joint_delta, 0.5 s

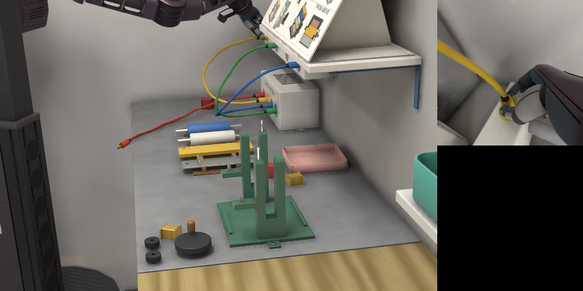R joints 44 58 -23 57 55 -54 -56, 558 -576 1034, 14 -59 -79, 90 41 -15, 5, tips 11 29 104, 13 56 105, 6 38 53, -8 36 47, -19 35 43. Torso joints 778. Base. Camera -1516 -1298 1447, 86 37 -34, 38 -92 -5

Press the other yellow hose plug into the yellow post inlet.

R480514502558485482552512t502489500i499503500m500499506r500498505l501498504 B500500500
